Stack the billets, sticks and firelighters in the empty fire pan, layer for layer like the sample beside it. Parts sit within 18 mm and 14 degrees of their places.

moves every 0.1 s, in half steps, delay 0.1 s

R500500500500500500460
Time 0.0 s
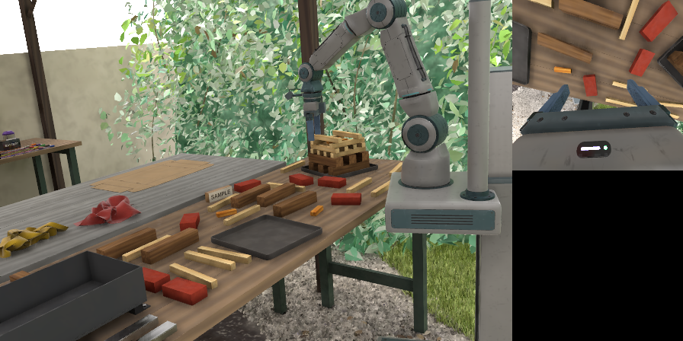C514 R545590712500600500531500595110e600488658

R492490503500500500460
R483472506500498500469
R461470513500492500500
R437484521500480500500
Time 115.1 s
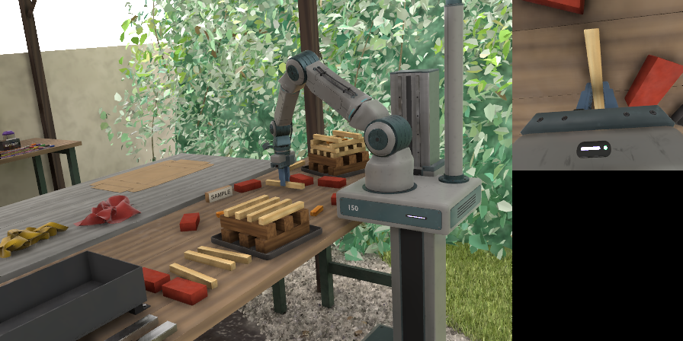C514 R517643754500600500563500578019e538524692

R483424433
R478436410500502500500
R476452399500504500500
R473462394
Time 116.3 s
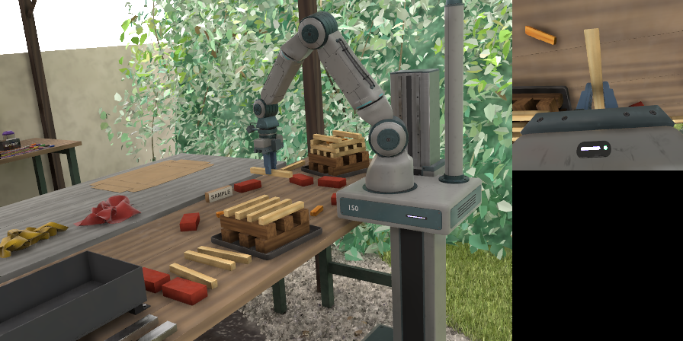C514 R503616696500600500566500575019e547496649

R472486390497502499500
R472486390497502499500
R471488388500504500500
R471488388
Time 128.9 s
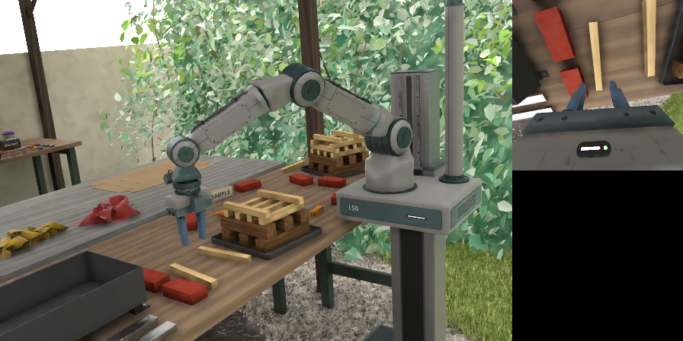C514 R449622559500600500572500569044e525531588

R485546514
R480572520
R480582517
R489582512
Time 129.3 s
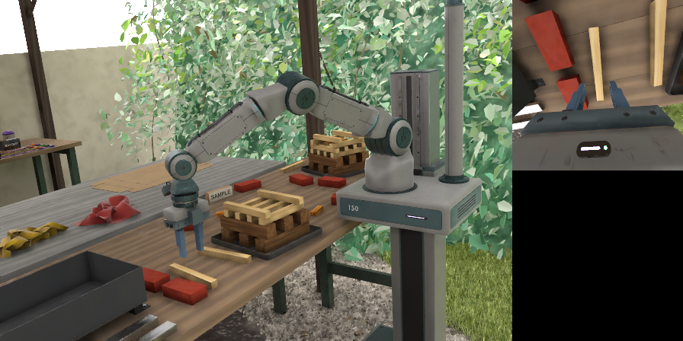C514 R445633562500600500572500569044e522536589

R493570504500498500500
R498552501
R500536500
R500518500
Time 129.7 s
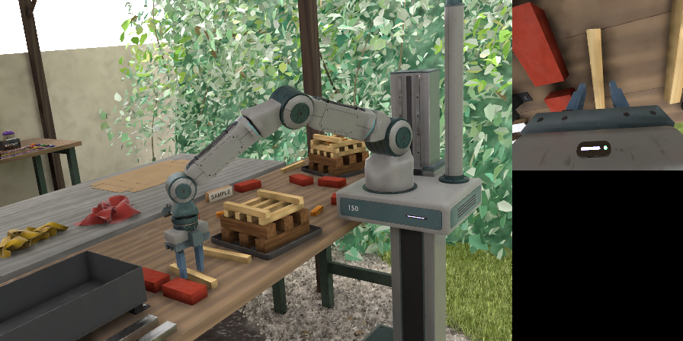C514 R444646563501600500572500570044e517545588

hold
hold
R500498500500500500469
hold
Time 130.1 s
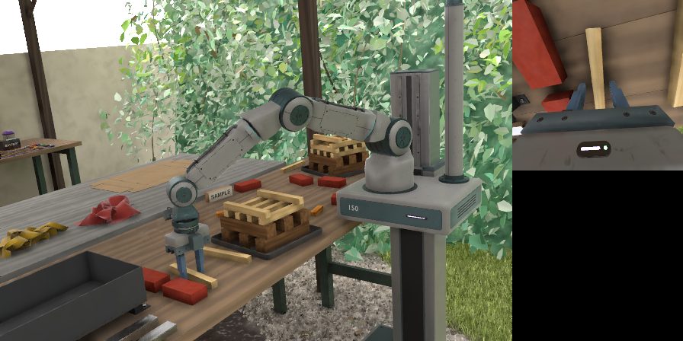C514 R444648563500600500572500570042e517546588

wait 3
R500500500500500500493
hold
hold
R501478502
R504454502
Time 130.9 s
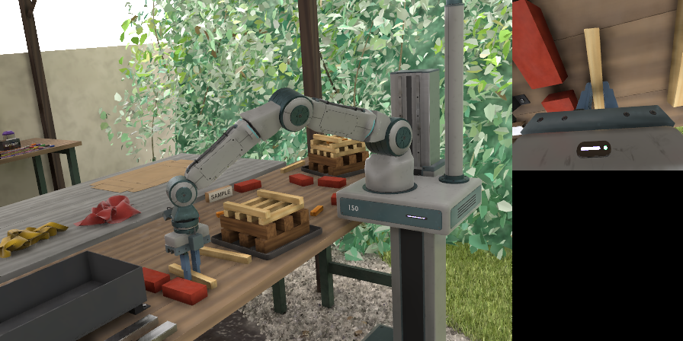C514 R444647563501600500572500570019e517546588

R508428509
R514414517
R526408533
R539414546
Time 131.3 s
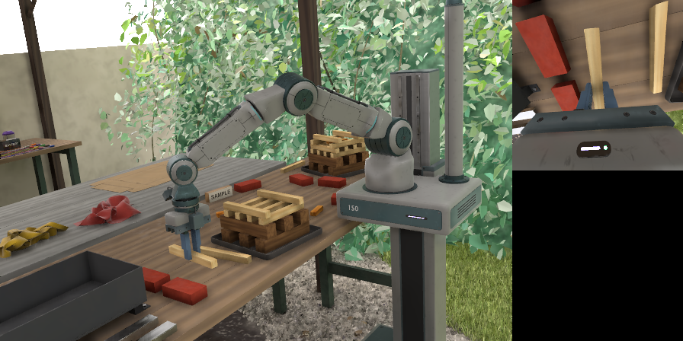C514 R446632565500600500572500570019e521536590

R550426560
R557438568
R563452576
R565460580
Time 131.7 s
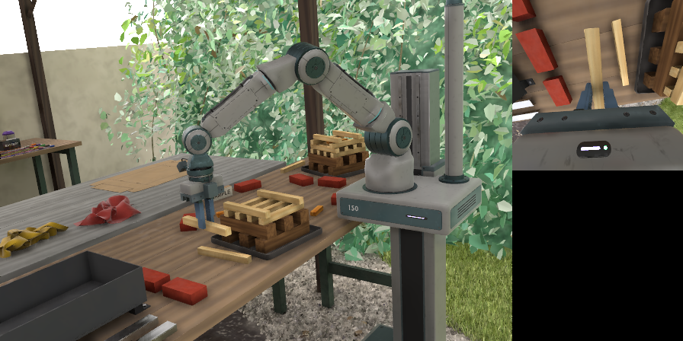C514 R457617578500600499572500570019e531518596

R567470583
R569476582
R570482584
R570486584
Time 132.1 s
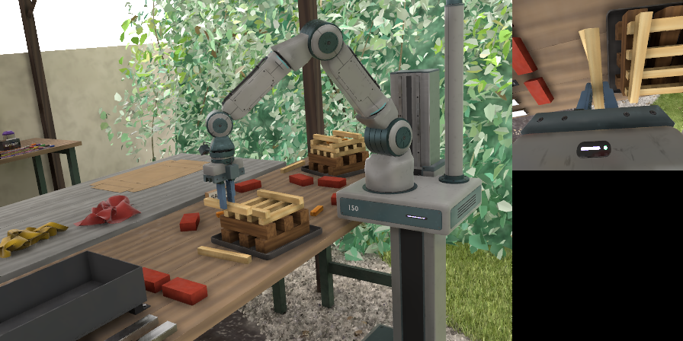C514 R471611595500600500572500570019e542504606

R570490584
R570494584
R570498584
R566500581
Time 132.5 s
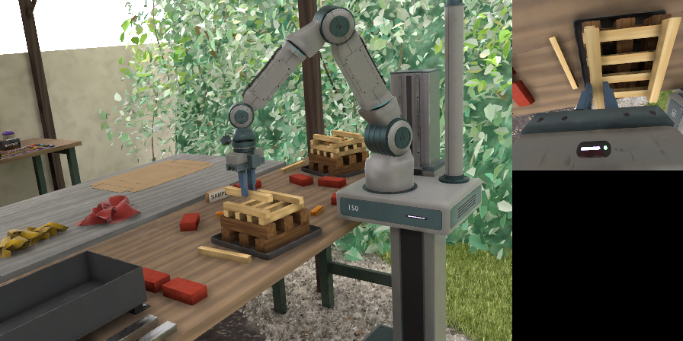C514 R486609613500600500571500570019e553495616

R557506571
R548512557
R532520539
R518524521
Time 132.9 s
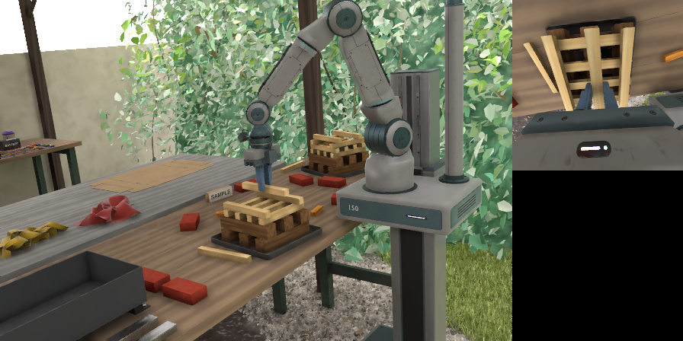C514 R498611627500600500571500570019e560490623

R507516507
R501506502
R500500500
hold
hold
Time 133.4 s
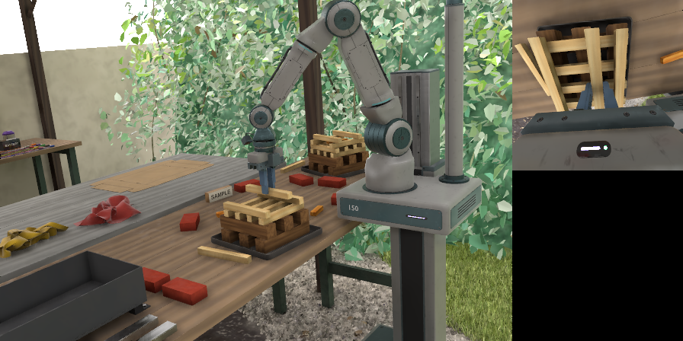C514 R499614629500600500571500570019e559490624

hold
R500520500
R498538501
R498540501
R499528503500500500510
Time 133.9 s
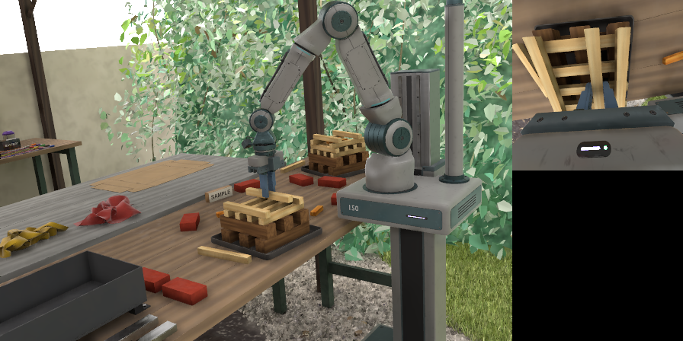C514 R499618629500600500571500570019e556492623

R501514502
hold
R499500498
hold
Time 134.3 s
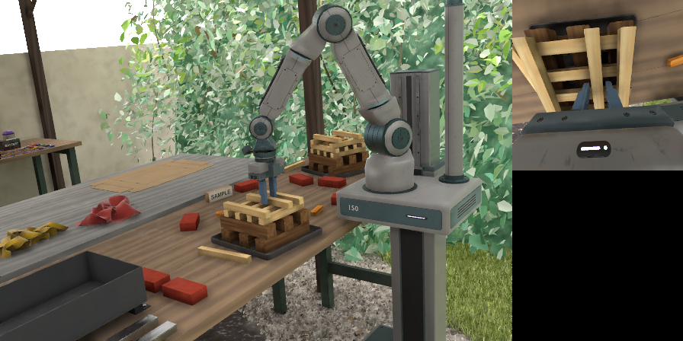C514 R499621629501600500571500570029e553493622

hold
R500500500
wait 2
R501478502
R501454509500500500515
R500446540500496500500
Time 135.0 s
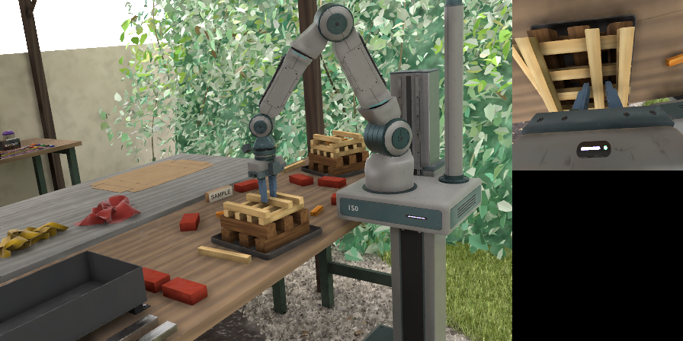C514 R499619629500600500571500570029e554493622

R498456575500490500500
R497472599500478500500
R497486611500468500500
R498496615500464500500
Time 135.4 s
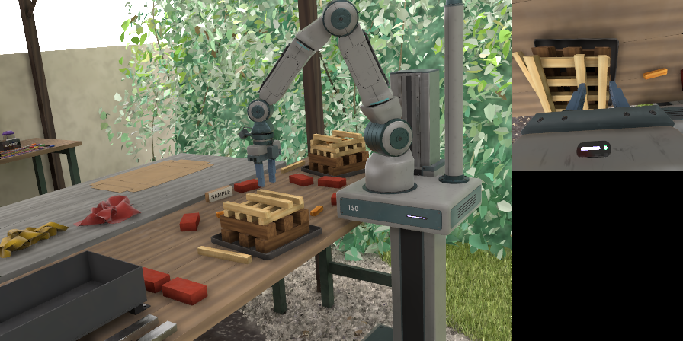C514 R499610645500600500563500578044e559490629

R497502618500462500500
R497504618500460500500
R498506615502460499500e471514552
R498508615502462499500
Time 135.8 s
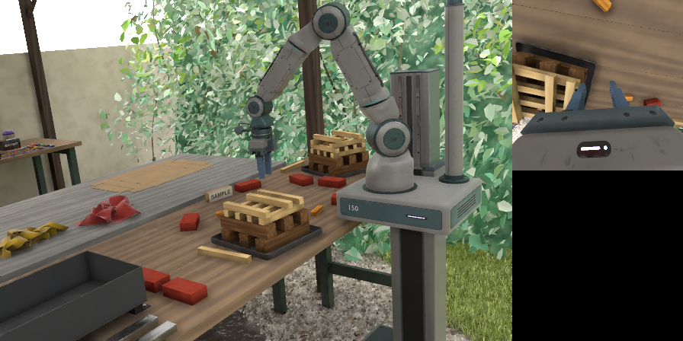C514 R498611670500600499539500592044e555491638

R498510615502462499500
R498510615501460502500
R497510614501460502500
R498510615500460500500
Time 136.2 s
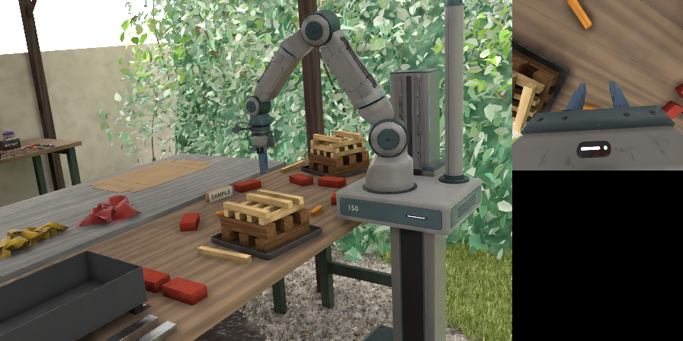C514 R497613694500600500512500599044e548495650

R498512615502460499500
R498512615503462501500
R498512615501462502500
R498512615500460500500
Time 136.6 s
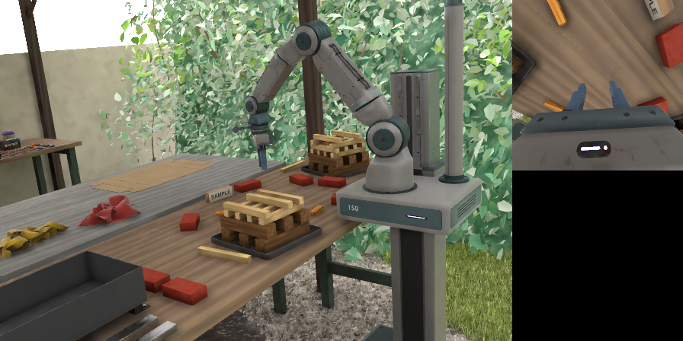C514 R497615719501600500483500599044e543502664

R498514615500460500500
R497514614501462502500
R497512614501462502500
R498510615502462499500
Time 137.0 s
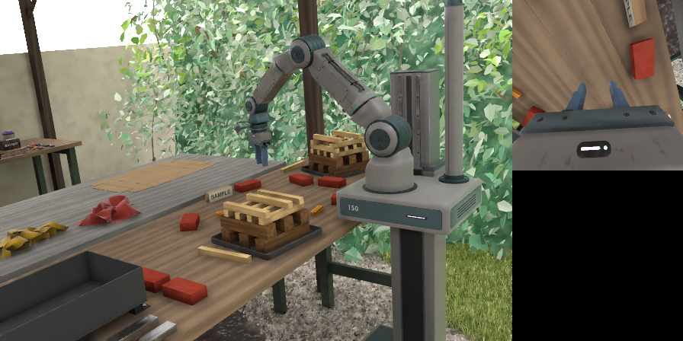C514 R496618743500600500456500590044e541512680

R498512615502462499500
R498512613501462502500
R499510610501462502500
R497508599501470502500
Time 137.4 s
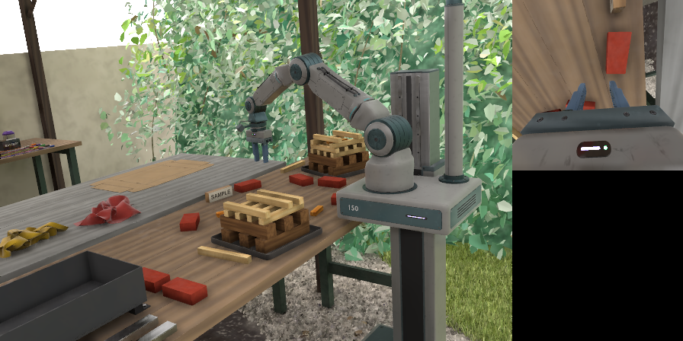C514 R495621767500600500433500574044e540527697

R495506586500480500500
R496502564
R498502546503496501500
R499500524
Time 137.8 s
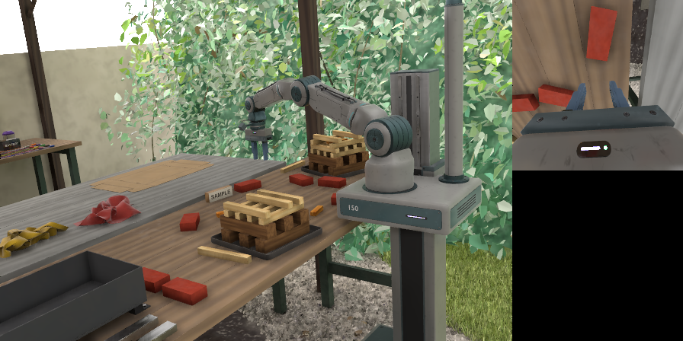C514 R495622784501600500424501565044e541547709

hold
R498498501
hold
B499500500
B493500500
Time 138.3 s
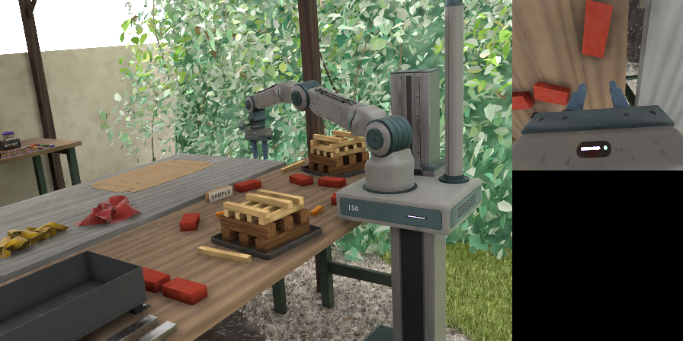C514 R495622786500600501424500565044e541551711

B483500500
B471500501
B460500502
B450500502
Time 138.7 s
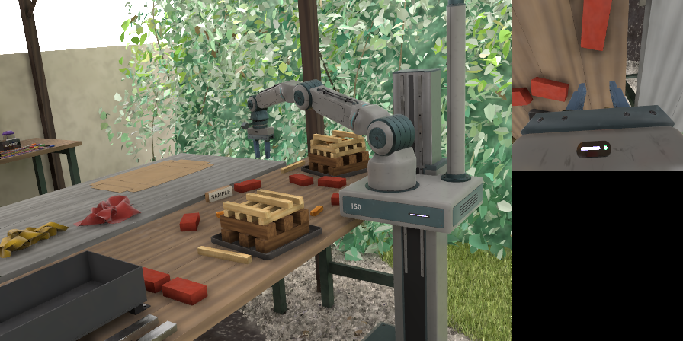C514 R499622790500600501424500564044e545551716

B442500503
B437500503
B433500503
B432500503
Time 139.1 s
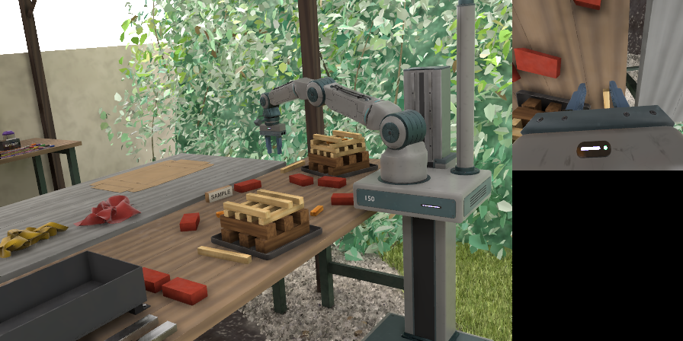C514 R513622808500600501423500564044e560551734

B433500503
B438500503
B443500503
B451500503
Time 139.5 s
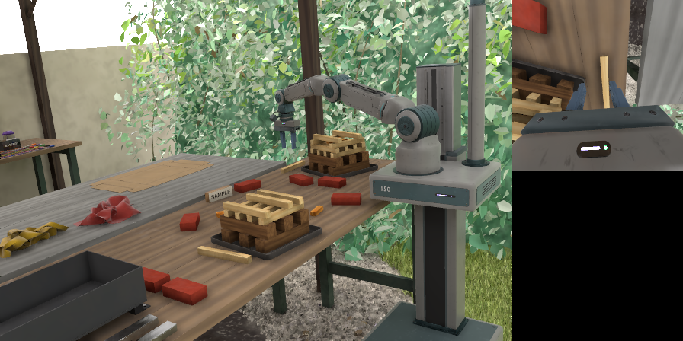C514 R530622829500600501423500564044e577551755

B460500502
B472500501
B484500501
hold
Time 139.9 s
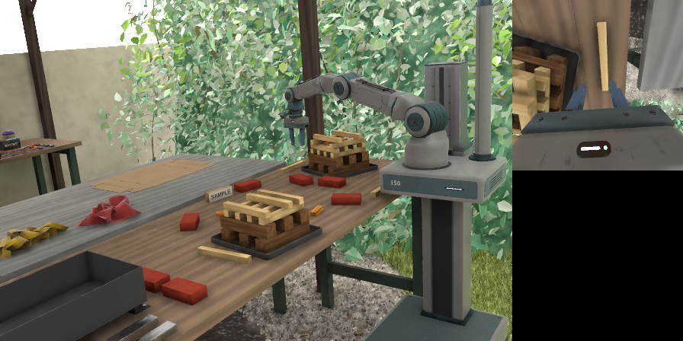C514 R540622842500600501422500563044e588551768

hold
hold
hold
hold
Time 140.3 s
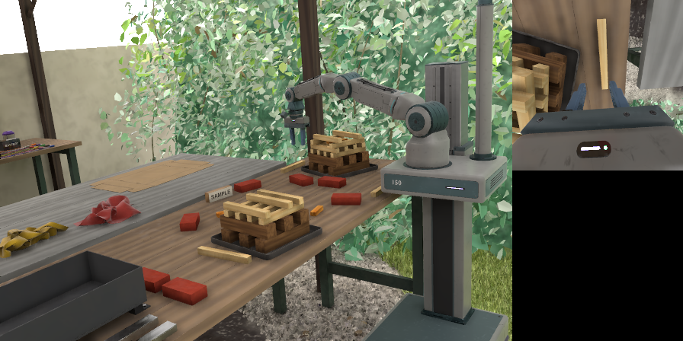C514 R540622842500600501422500563044e588551769

hold
hold
B501500501
B504500502
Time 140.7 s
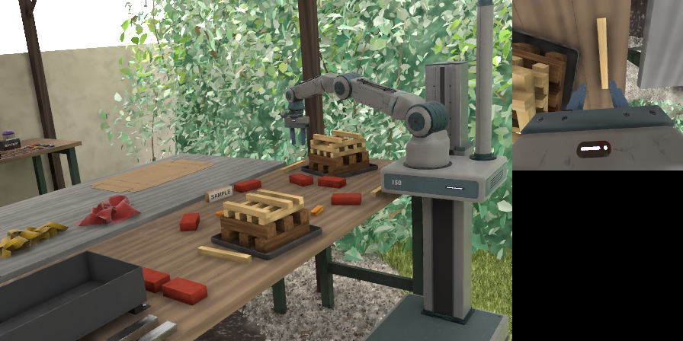C514 R540622842500600501422500563044e588551769

B505500503
B504500503
hold
hold
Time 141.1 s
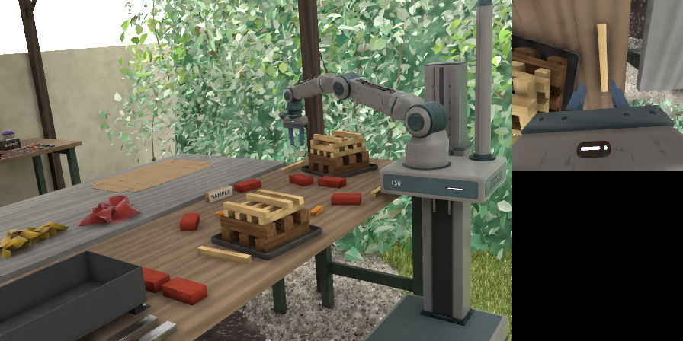C514 R538622840500600501422500562044e587551767

hold
R484518489
R464538478
R449562468
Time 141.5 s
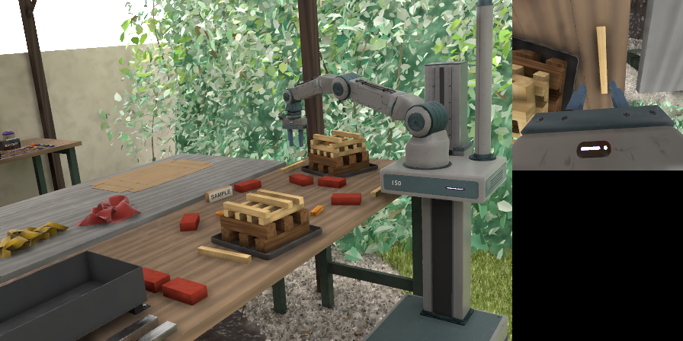C514 R536625839500600501422500562044e586551767

R447576470500502500500
R463582479
R482576490
R494558499
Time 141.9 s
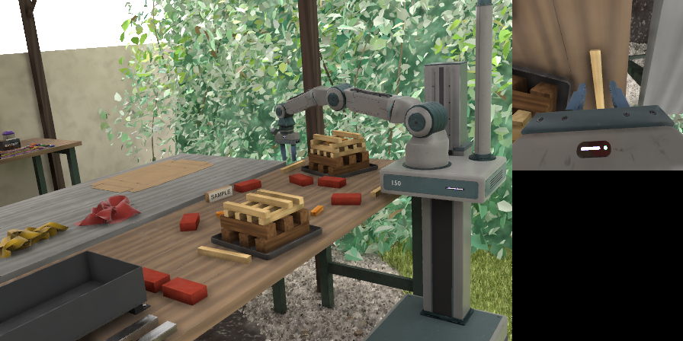C514 R527640834501600501422500563044e580561765

R497540499
R500520500
hold
R500498500
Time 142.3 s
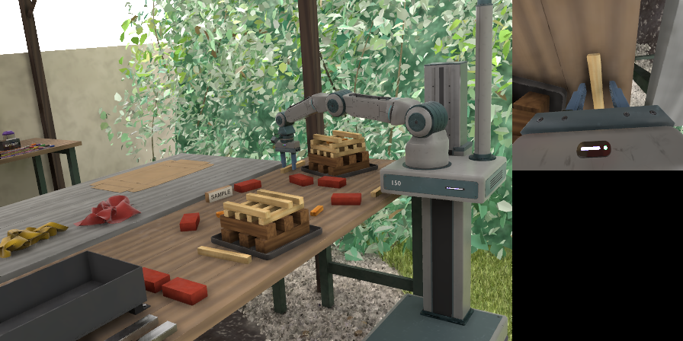C514 R527648834500600501422500563044e579567766

R500498500500500500466
R500500500
hold
hold
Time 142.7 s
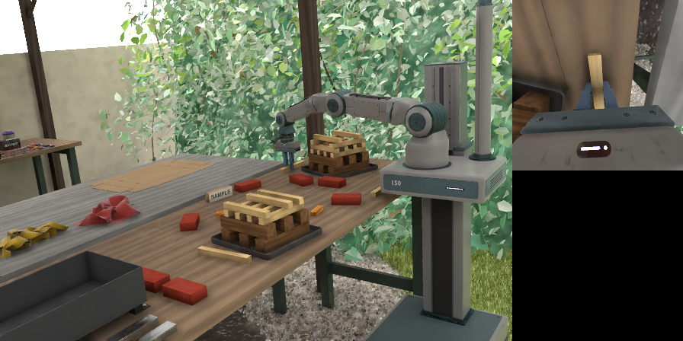C514 R527648834500600501422500563019e580567766

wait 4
R501500497
R500500496
hold
hold
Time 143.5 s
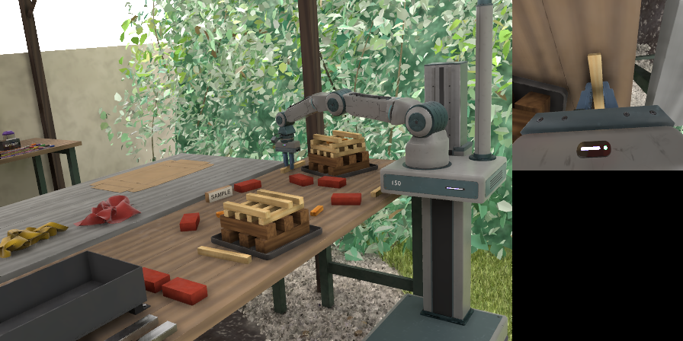C514 R527648833500600501422500563019e579566766

hold
R500476500
R501452497
R497430481
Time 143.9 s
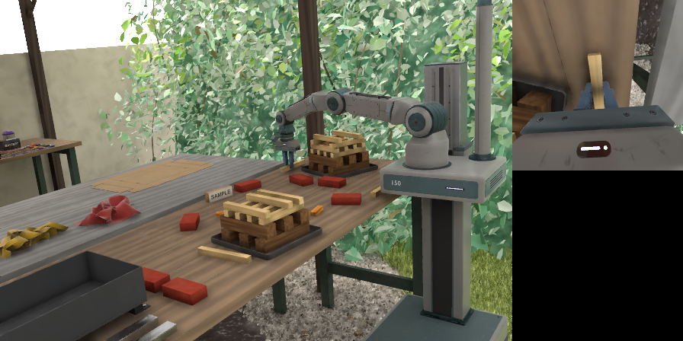C514 R527645833500600501422500563019e579565766

R495428458
R490438428
R488458403500498500500
R484472389500492500500
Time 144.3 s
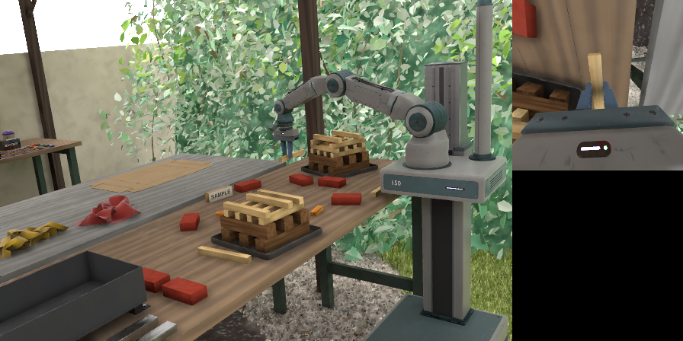C514 R525631822500600501422499563019e579547760

R483478388500488500500
R483480388499480498500
R485482387499474498500
R485484387499472498500
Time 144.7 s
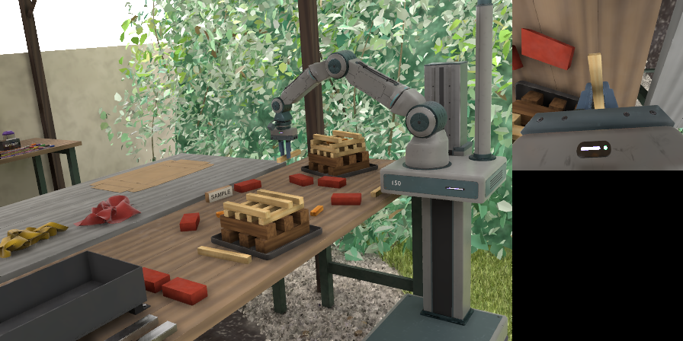C514 R522627798500600501416499554019e579528746

R486484388500474500500
R483484388500472500500
R483484388500472500500
R483486388499472498500
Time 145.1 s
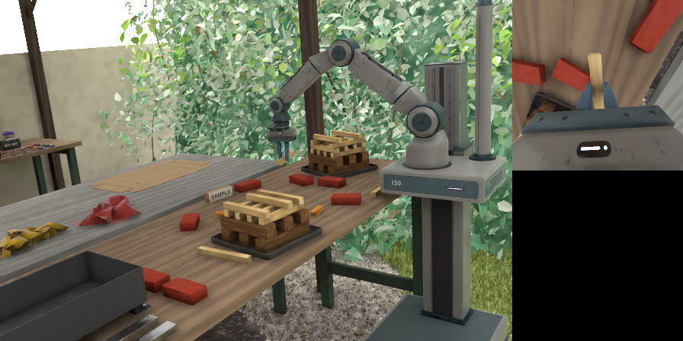C514 R518623775500600502406499535019e580517734

R483486388497472499500
R483486388500472500500
R485486387500474500500
R485488387500474500500
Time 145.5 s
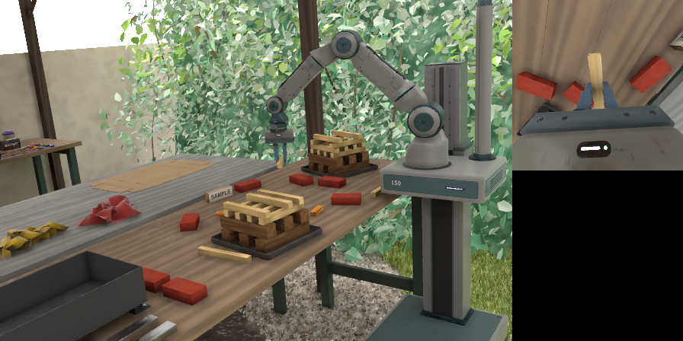C514 R515621751500600501401499516019e581511723

R483488388499472498500
R483488388499472498500
R483486388500472500500
R483486388498472501500
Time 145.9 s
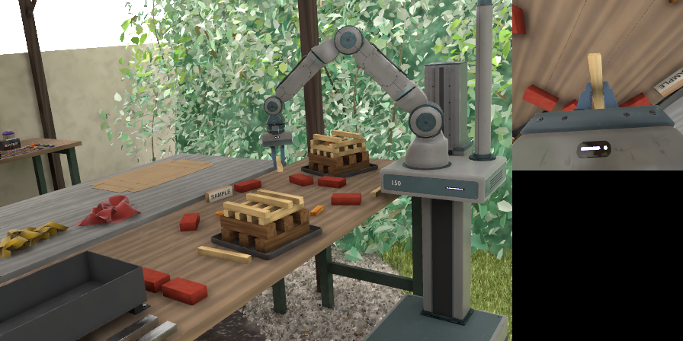C514 R512618727500600501400500496019e581507713

R483488388498472501500
R483488388500472500500
R485488387500474500500
R484488385500474500500
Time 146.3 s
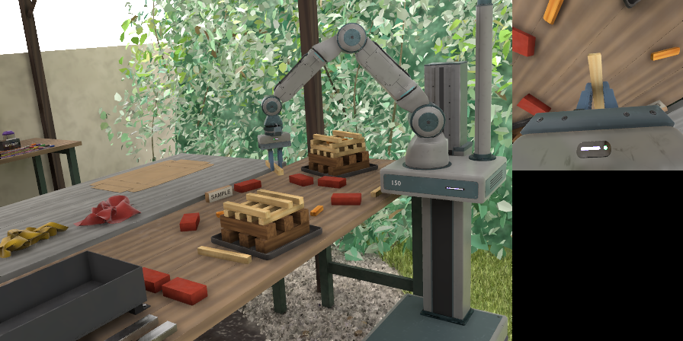C514 R508615703500600501403500475019e580505704

R483490388500472500500
R483490388500472500500
R485490387500472500500
R484490385498472501500
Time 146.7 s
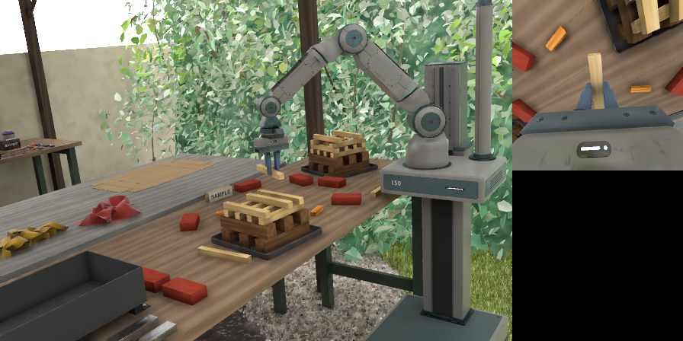C514 R505613679500600501410500456019e578506695

R483490388498472501500
R483490388500472500500
R485492387500474500500
R484494385500476500500
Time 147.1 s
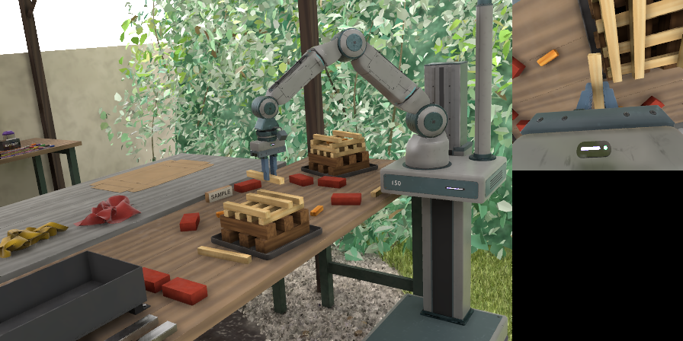C514 R501611655499600501421500439019e574510686

R483494388500480500500
R483496388500488500500
R485498391
R487502402
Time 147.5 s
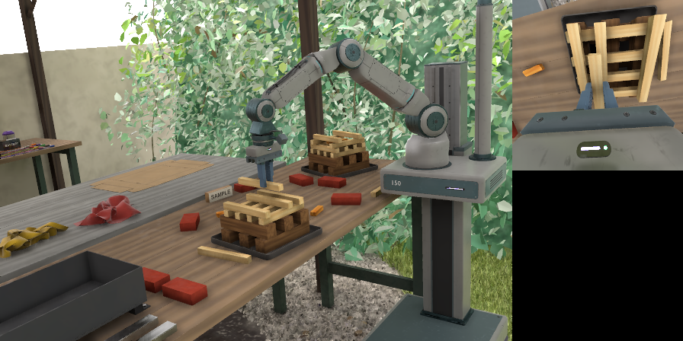C514 R498610631500600501429500430019e569518674

R489506419498500501500
R492514446
R495520470
R497516488
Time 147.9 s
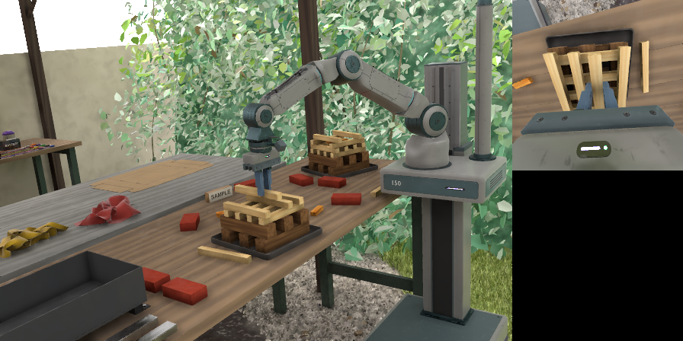C514 R496612616500600500429500430019e566527664

hold
hold
R501500502
hold
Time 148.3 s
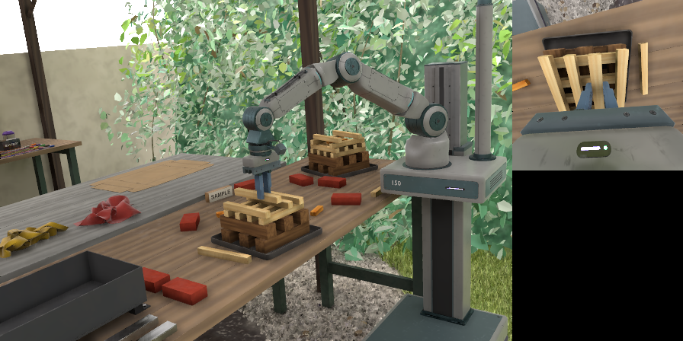C514 R496614615499600500429499430019e565529663

hold
R498518501
R497536502
R498540501
R498530501501500502510
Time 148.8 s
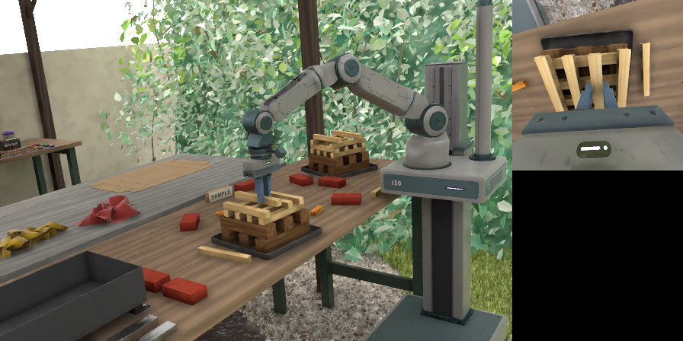C514 R495618616500600500429500430019e564530663

R501514502
R501506502500500500500
R500500500
hold
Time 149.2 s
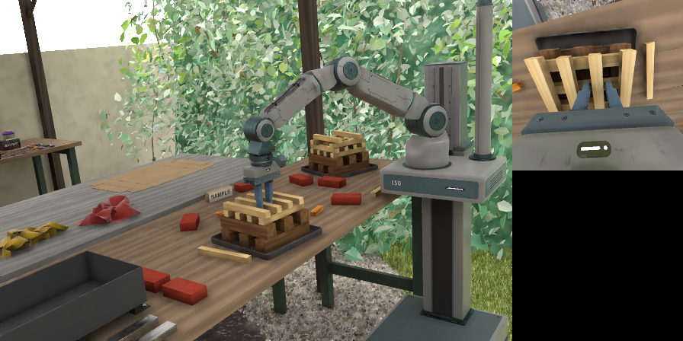C514 R495621616499600500429499430029e564531662

hold
hold
hold
R500478500
R501452502500500500515
